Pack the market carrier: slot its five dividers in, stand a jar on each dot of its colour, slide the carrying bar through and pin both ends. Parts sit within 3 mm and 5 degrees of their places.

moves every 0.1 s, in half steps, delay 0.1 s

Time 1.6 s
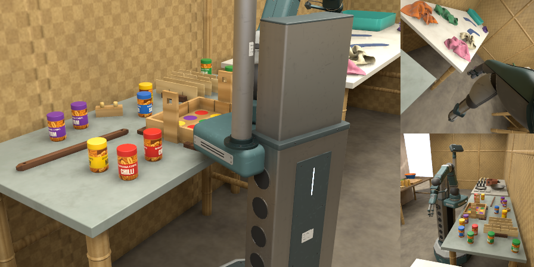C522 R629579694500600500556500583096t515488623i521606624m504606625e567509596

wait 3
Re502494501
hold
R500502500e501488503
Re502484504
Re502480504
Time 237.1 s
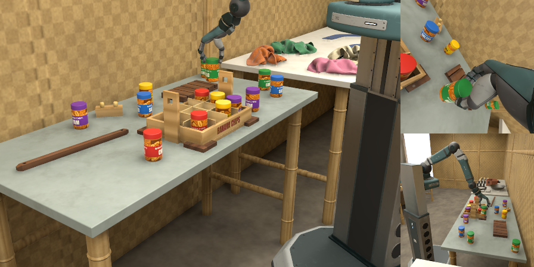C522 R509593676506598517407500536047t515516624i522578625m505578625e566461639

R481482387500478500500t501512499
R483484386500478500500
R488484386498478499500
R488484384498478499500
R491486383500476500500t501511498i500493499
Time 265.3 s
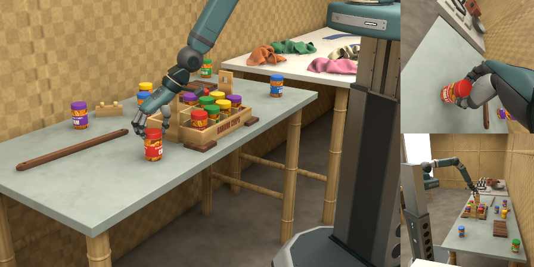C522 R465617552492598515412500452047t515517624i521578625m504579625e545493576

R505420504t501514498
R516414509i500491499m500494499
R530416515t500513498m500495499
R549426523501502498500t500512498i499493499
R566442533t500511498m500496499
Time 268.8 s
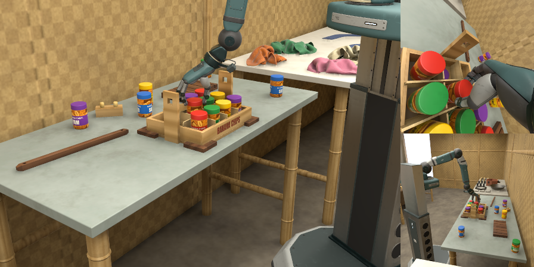C522 R494614609498598518401500486047t515516624i521577625m504578625e547477606

hold
hold
R502500501500500500500
Rt500513498i500492499m501495499
R500500500
hold
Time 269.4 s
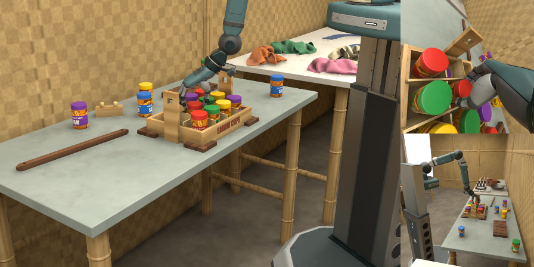C522 R494616609498598518401500486047t515516624i521577625m504578625e546478606

Rt500507500i500496500m500497500
Rt501500500i499500500m499500500
Rt500498500i500502500m500502500
Rt500496500i500504500m500504500
Rt500494500i500507500m500507500
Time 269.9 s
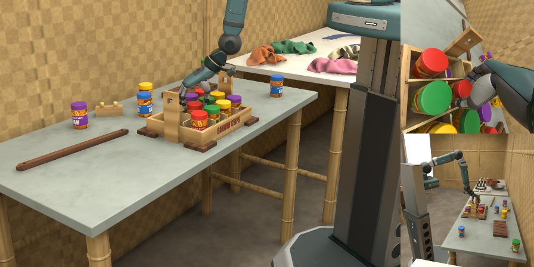C522 R494616609498598518401500486051t515514624i521579625m504579625e546478606

Ri500505500m500505500
Rt500497500
hold
R500490500
R500470500
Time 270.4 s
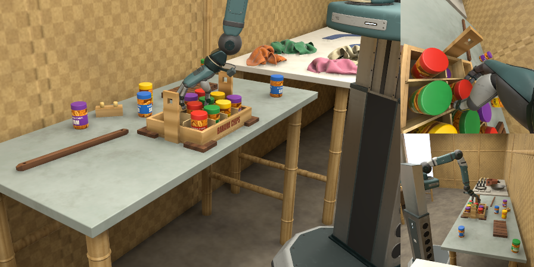C522 R494615609498598518401500486061t515508624i521584625m504585625e546478606

R508452492
R520444478498498499500
R535454463498496499500
R548474449496494500500
R548492449496494500500
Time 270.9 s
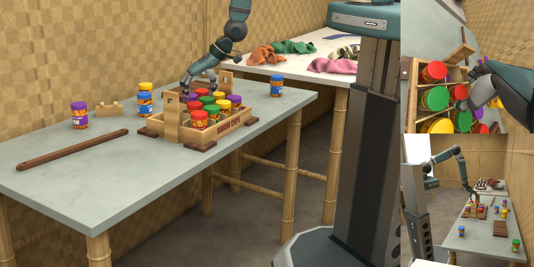C522 R501604602497599516401500483061t515508624i521585625m504585625e551466601

R537498459496494498500
R522500474
R509500489
hold
hold
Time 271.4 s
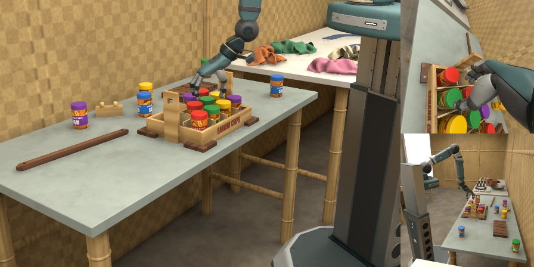C522 R507604596497599514402500480061t515508624i521585625m504585625e552465598

hold
B501500498
B503500492
B506500482
B509500472
R499500502 B513500462
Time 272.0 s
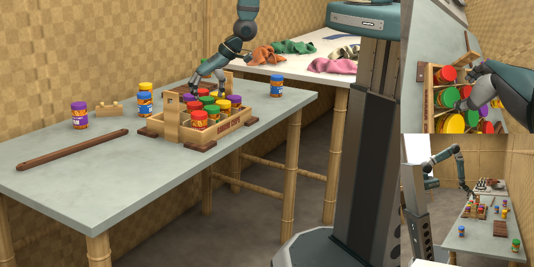C522 R504604601498599514401500485061t515508624i521585625m504585625e550465601

R499500502 B516499454
B519499446
B521499440
R500500502 B523499434
B524498428
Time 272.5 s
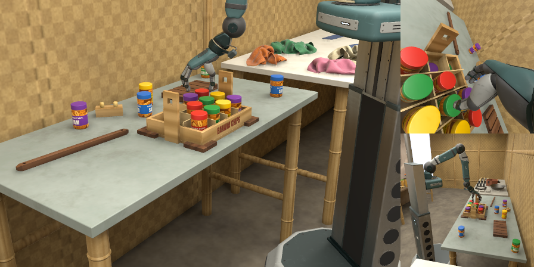C522 R497604625501599515400500506061t515508624i521585625m504585625e541465616

B526498423
B528498420
B528498419
B528498417
R502500502 B529498417
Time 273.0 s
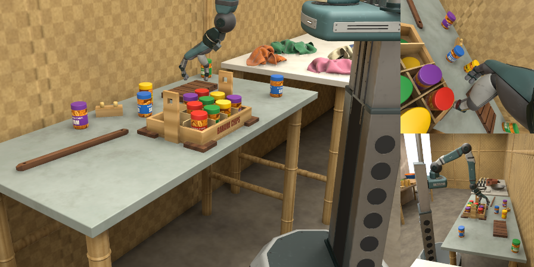C522 R495604661505599514406500535061t515508624i521585625m504585625e535465639

B529498419
B527498421
B526498424
B524498429
B523498435
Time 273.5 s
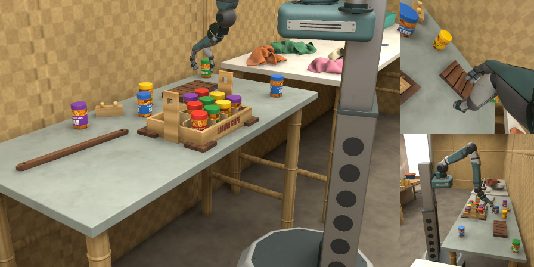C522 R504604696509599511420500560061t515508624i521585625m504585625e536465663

B520498442
B518498449
R500498500 B515499457
B512499466
R499500498 B509499474
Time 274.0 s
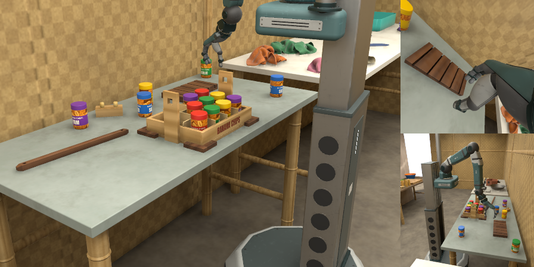C522 R514604715511599510432500574061t515508624i521585625m504585625e539464677

B506499483
B503499492
hold
hold
hold
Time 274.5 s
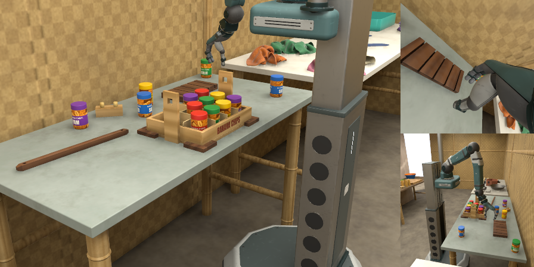C522 R516604718511599509435500576061t515508624i521585625m504585625e540465680

R500500500
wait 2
R479498489500494500500 B500500500
R453496475500486500500
R428492462502480499500
R411490452502476499500
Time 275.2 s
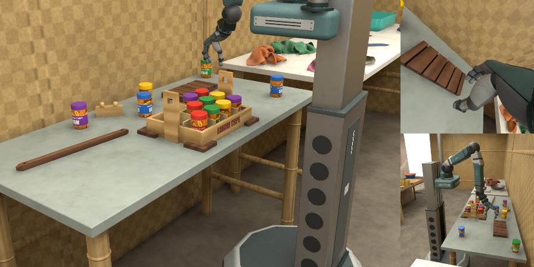C522 R510603715511599510430500571061t515508624i521585625m504585625e535464676

R402490447500474500500
R399490443500472500500
R399490443500472500500
R399490443500474500500
R399488443501476502500
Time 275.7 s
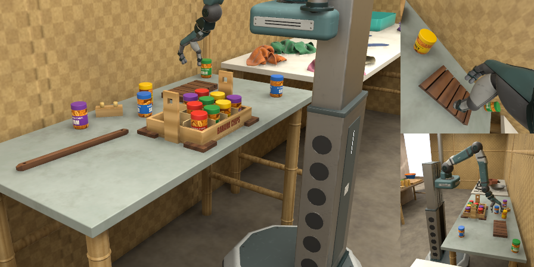C522 R484600701509599514414501552061t515508624i521585625m504585625e523463665

R399488443501476502500
R399490443500476500500
R399492443500478500500
R402496444500478500500
R410506448501480502500
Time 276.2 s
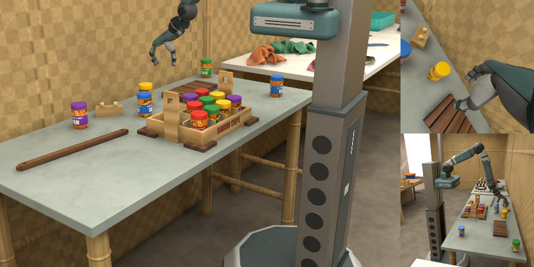C522 R458598687506599516405500532061t515508624i521585625m504585625e513465653

R431532459501486502500
R455554474500492500500
R478558487
R494546495
R500526497501500502500
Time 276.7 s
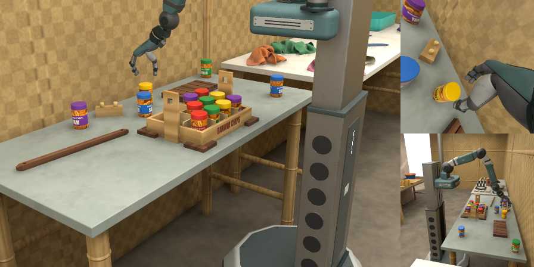C522 R444608680505598517403501523062t515508624i521585625m504585625e505477651

hold
hold
R500500500
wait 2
R500516500
R500530500
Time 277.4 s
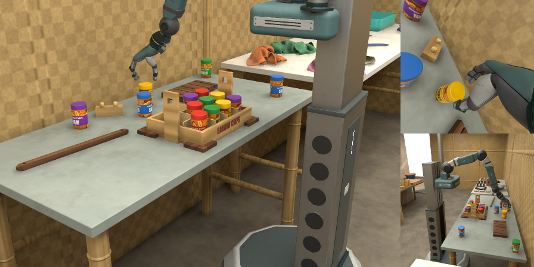C522 R444611680504598517403500523062t515508624i521585625m504585625e505479651

R500536500
R500532500
R500520500
hold
hold
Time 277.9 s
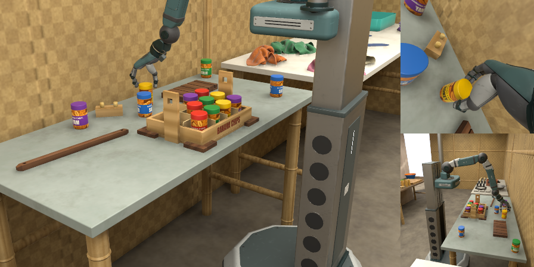C522 R444618680504598517403500523062t515508624i521585625m504585625e503485652

hold
Rt500506500i500495500m500495500
hold
Ri500495500m500495500
Rt500504500i500495500m500495500
Rt500499500i500499500m500499500
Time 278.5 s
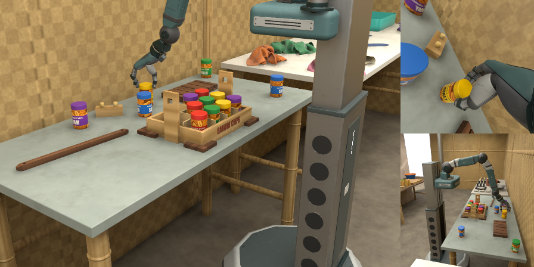C522 R444618680504598517403500523050t515514624i521579625m504579626e503485652

Rt500506500i500497500m500499500
Rt501512499i500493499m500497499
Rt501516498i500491499m500496499
R500488500i500490499
R500464500t501516497i500488498m500493498
R506438491m500493499
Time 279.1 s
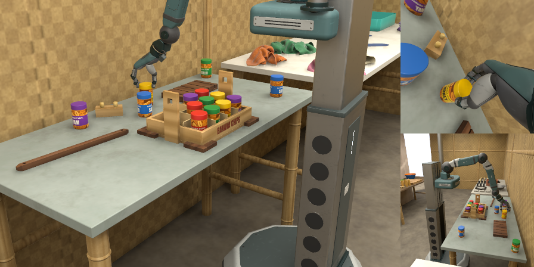C522 R444617680504598517403500523047t515516624i521578625m504578625e504482652

R514420479500498500500t501514498
R524418459500494500500i499490499m500495499
R535428441500492500500t500513498i499491499
R545442423500490500500t500512498i499492499m501496499
R551454416499488498500t500511498i500492499
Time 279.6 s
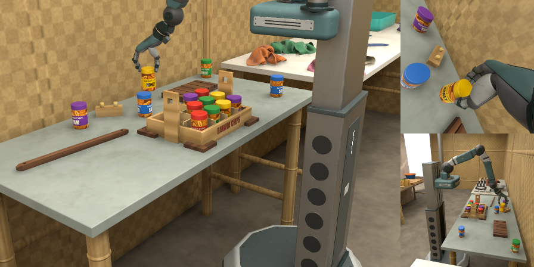C522 R450597670503598517402499519047t515516624i521578625m504577625e510462644

R552462410499486498500i500493499m501497499
R553470407499484498500t500511499
R556480405499482498500
R557488404500482500500t501512499i499492499m500496500
R556496402500480500500
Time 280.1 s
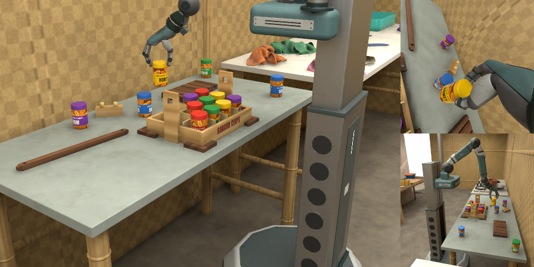C522 R465589646501598518400500505047t515515624i521577625m504577625e515451632

R555502403499478498500
R553514407499478498500
R549528412499480498500
R538538434499484498500t500510499i500493499
R519542465m500497499
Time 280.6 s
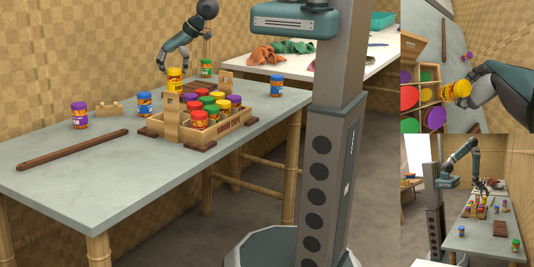C522 R479593623498598518401500485047t515515624i521578625m504577626e511453620

R505534486t500509499i500494499
R501518494500498500500
Rt501510499
R500498500500500500500t501511498i500493499
Rm500496499
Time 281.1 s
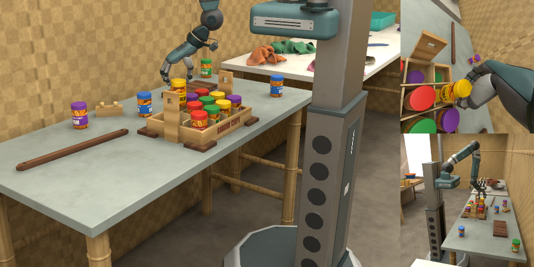C522 R480598620497598518402500483047t515515625i521578625m504577625e508457620

hold
R500500500t501512499i499492499
Rt501513499
hold
R500510500
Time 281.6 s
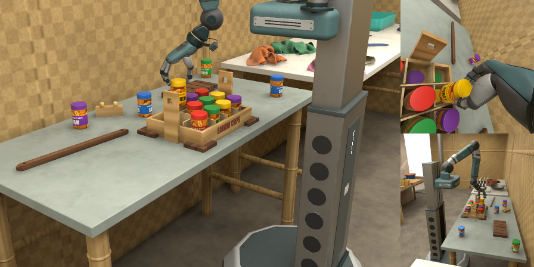C522 R480598620498598517401501483047t516516624i521578625m504577625e508457620

R500528500
R498544501t500511498
R498552501501500502500
R500550500i500493499
R502544499
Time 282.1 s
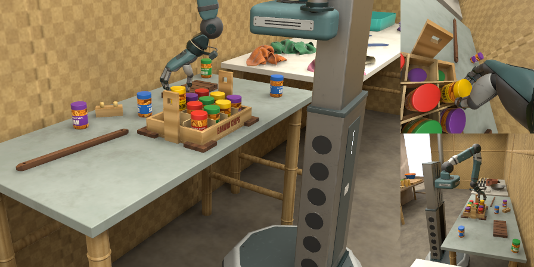C522 R480608620497598518402500483047t515515624i521578625m504577625e501469620

R500536500500500500500i500492499
R500528500t500512498
R500518500
hold
hold
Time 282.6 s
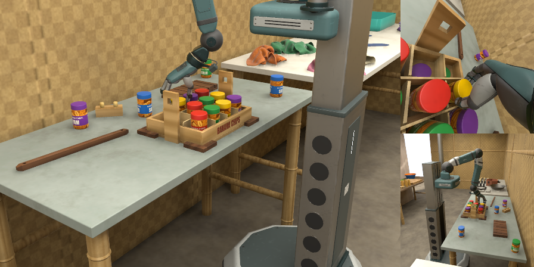C522 R480616620497598518402500483047t515516624i521577625m504577625e498476620

hold
R500500500t501509499i499494499m500497499
Rt500503500i500498500m500499500
Rt500499500i500501500m500501500
Rt500497500i500503500m500503500
Rt500495500i500505500m500505500
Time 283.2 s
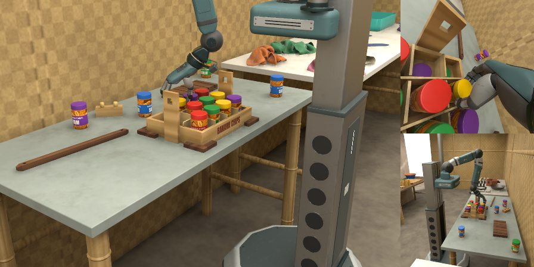C522 R480616620497598518402500483051t515513624i521579625m504579625e498476620

Rt500494500i500506500m500507500
Rt500496500i500504500m500505500
Rt500499500
R500496500
R500476500
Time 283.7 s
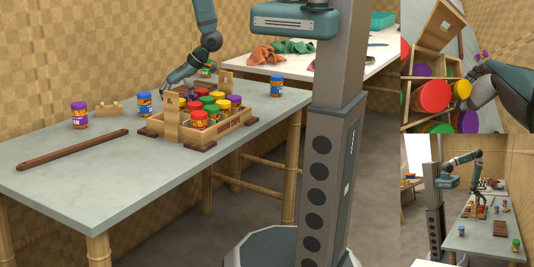C522 R480615620497598518402500483061t515509624i521584625m504585625e498475620

R498454504
R479446521499508498500
R453452541497514500500
R432470559496520501500
R420488571494522499500
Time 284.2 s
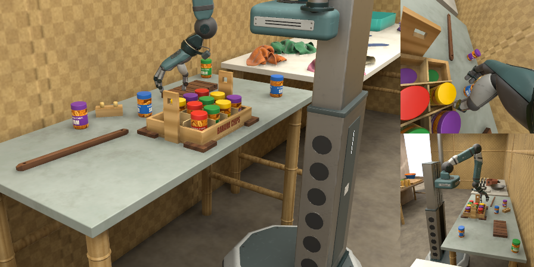C522 R471604627498599516400500492061t515509624i521584625m504585625e504464625

R417496576494522499500
R417498576496522501500
R418498575496520501500
R425498570496518501500
R443498554497514502500
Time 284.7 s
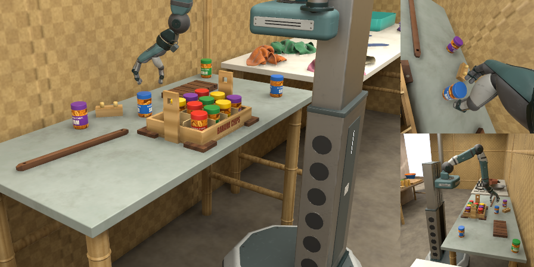C522 R450604646502599511401501511061t515509624i521585625m504585625e504467634

R461498537498508501500
R480498520500504500500
hold
hold
hold
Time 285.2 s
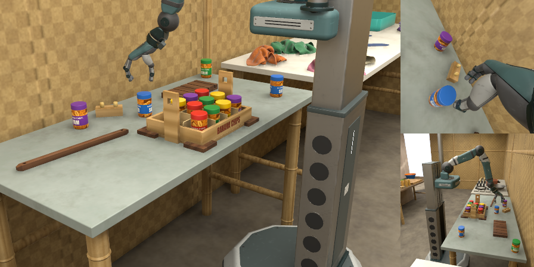C522 R444604651502600510401500515061t515509624i521585625m504585625e504469637

B499500504
B497500516
B495500534
R502500496 B492500550
B490499561
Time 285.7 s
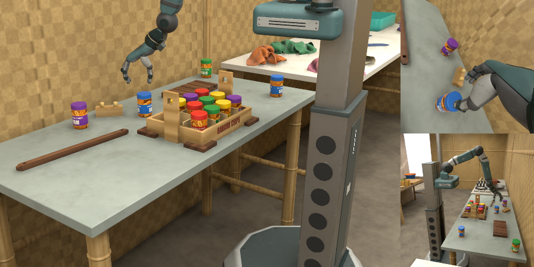C522 R443604637501600510400500506061t515509624i521585625m504585625e503469628

R501500497 B488499567
B489499567
R500498500500500500500 B490499561
B491500552
R499500503 B493500538
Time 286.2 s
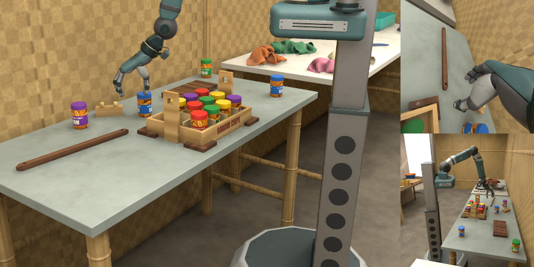C522 R445604600499600510401500483061t515509624i521585625m504585625e506469605

B496500522
hold
R499502502
hold
hold
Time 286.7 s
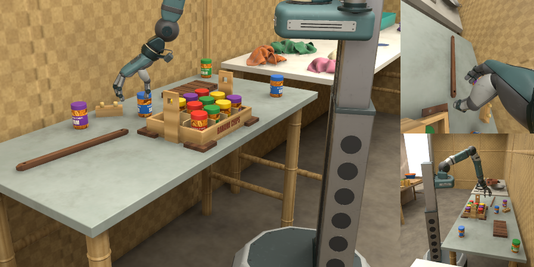C522 R446604594498600510402500479061t515509624i521585625m504585625e507469601

hold
hold
hold
R476496511496508499500
R451492523493516498500
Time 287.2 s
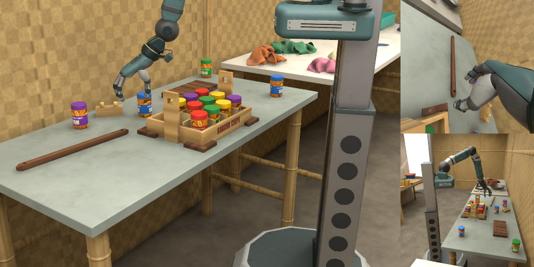C522 R444603595499600509402500481061t515509624i521585625m504585625e507469602

R425490535489522499500
R409488544487528500500
R402486548485530500500
R400484551485530500500
R399484552486530502500
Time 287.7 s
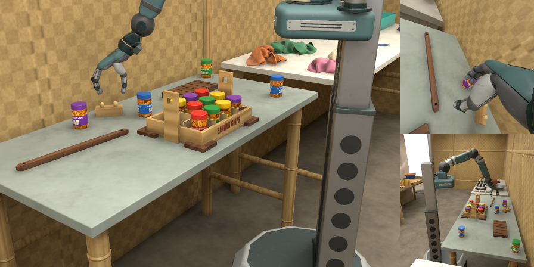C522 R421600605501600497400501506061t515509624i521585625m504585625e503477608

R399486552485528505500
R402492548485528505500
R408502547487526504500
R429528536491518505500
R457552523495510504500
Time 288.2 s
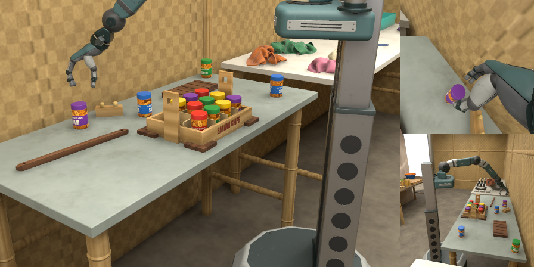C522 R396600617496599485404501529061t515509624i521585625m504585625e498497614

R480558510497506503500
R495550504
R501530502
hold
R500500500
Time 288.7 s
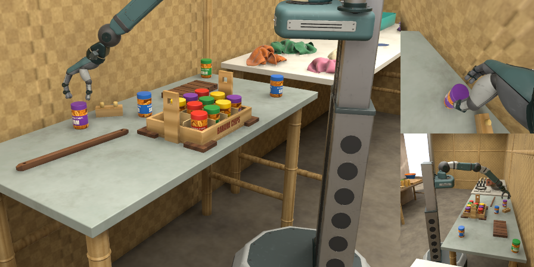C522 R394611618495598483405500531061t515509624i521585625m504585625e498510615

hold
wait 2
R500516500
R500530500
R500538500
R500534500
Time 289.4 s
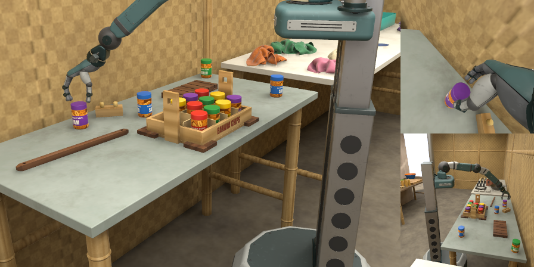C522 R394614618495598483405500531061t515509624i521585625m504585625e498516615

R500520500
R500506500
hold
hold
Rt500506500i500495500m500495500
hold
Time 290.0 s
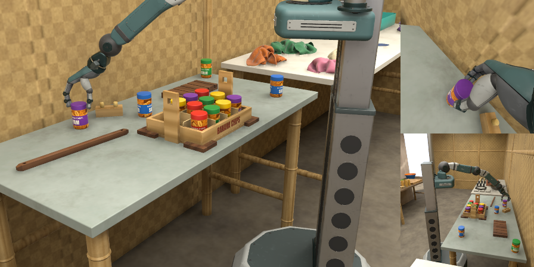C522 R394618618495598483405500531061t515509624i521584625m504585625e499519615

Ri500495500m500495500
Rt500504500i500495500m500495500
Rt500502500i500498500m500499500
Rt500508499i500495499m500498499
Rt501515498i500492499m500497499
Rt501516498i500491499m500496499
R500496500t501516498i499490499m501494499
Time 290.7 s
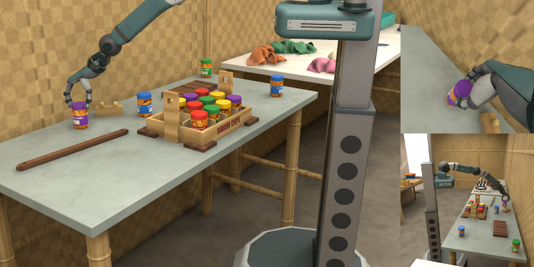C522 R394618618495598483405500531047t515516624i521578625m504579625e499519615

R501476502i499489499m501493499
R504454501
R525436501t501515498m500494499
R548432500t501514498i500491499m500495499
R575444500t501512498i500492499
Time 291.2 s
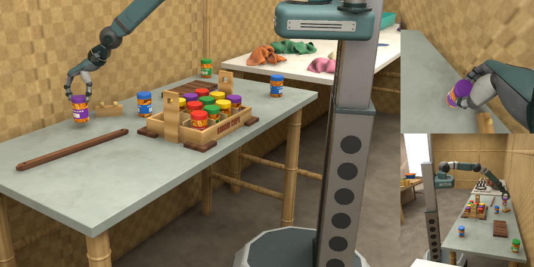C522 R397608618494598483405500531047t515516624i521577625m504578625e498499615

R596466500500502500500t500511498i500493499m500496499
R604480498
R605486495t500510499i499494499
R606486491t501511499
R607486487i499493499
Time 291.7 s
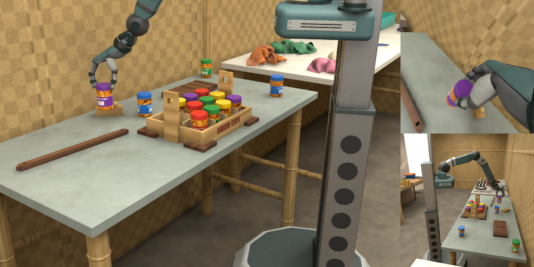C522 R422600617493598484405499532047t515516624i521577625m504578625e504475615

R607486480499498496500t501513498
R605486475
R602486471499496498500
R601486467499494498500
R600486464499492498500
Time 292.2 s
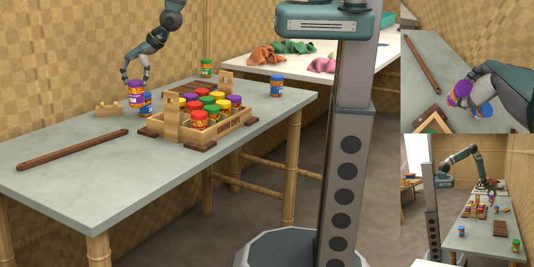C522 R450596612494598483405500530047t515516624i521578625m504578625e511461613

R596486458499492498500
R595486455499490498500
R594488451499488498500
R587498451500488500500
R575510457500488500500
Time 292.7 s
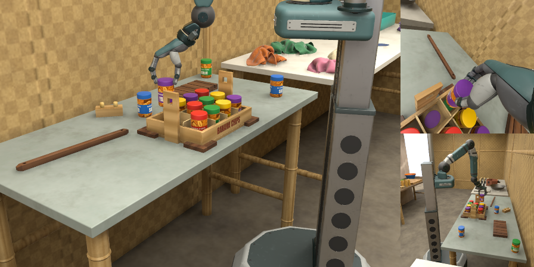C522 R476593601496598483402500522047t515516624i521578625m504578625e516454606

R546524472499492498500
R519534486
R505524494
hold
R500500500
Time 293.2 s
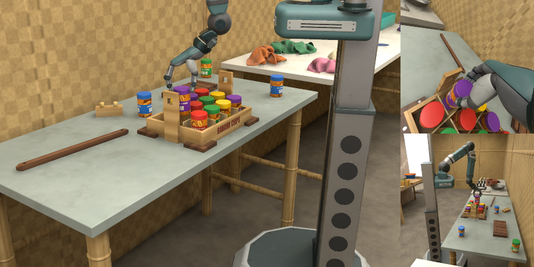C522 R484598596497598483401500517047t515516624i521578625m504578625e513459603

hold
hold
hold
R500518500
R499538498
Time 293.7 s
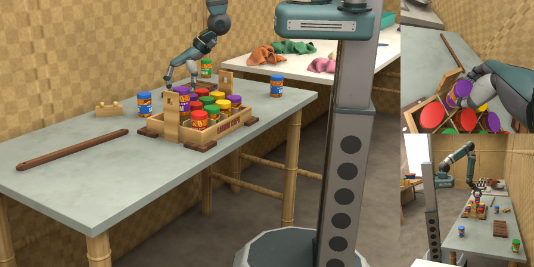C522 R484599596497598483402500517047t515516624i521578625m504578625e512460603

R498550499
R498552501501500502500
R501548502t500512498
R501540502
R500530500
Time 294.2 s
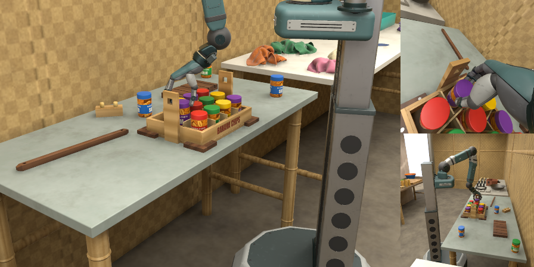C522 R484611596497598483401500517047t515516624i521578625m504578625e505474603

R502524499
R500512500
hold
hold
hold
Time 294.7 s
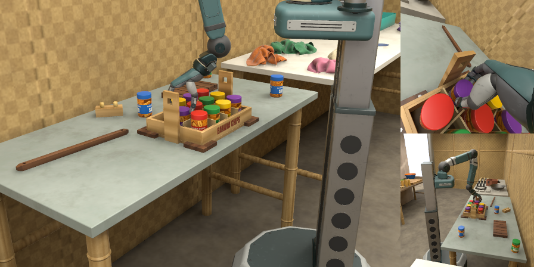C522 R484616596497598483401500517047t515516624i521578625m503578625e503477603

Rt500506500i500496500m500498500
Rt501500500i500499500m500499500
Rt500498500i500502500m500502500
Rt500496500i500504500m500504500
Rt500494500i500507500m500507500
Ri500505500m500505500
Rt500497500m501502500
